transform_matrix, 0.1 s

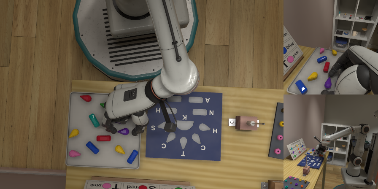R 529 -103 26, 50 -13 -86, -24 -97 0, 25, tips 21 34 176, 21 99 178, 9 62 105, -14 57 94, -30 55 84. Base. Camera 498 -42 1011, -7 1 -100, 15 99 0
matrix: 0.831 -0.243 0.499 0.529 -0.209 -0.970 -0.125 -0.103 0.515 0.000 -0.857 0.026; gripper: 0.025; thumb: 0.021 0.034 0.176; index: 0.021 0.099 0.178; middle: 0.009 0.062 0.105; ring: -0.014 0.057 0.094; little: -0.030 0.055 0.084
base: 0.000 0.000 0.000

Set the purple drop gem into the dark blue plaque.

matrix: 0.831 -0.244 0.499 0.529 -0.209 -0.970 -0.125 -0.103 0.515 0.000 -0.857 0.025; gripper: 0.024; thumb: 0.021 0.036 0.176; index: 0.021 0.098 0.178
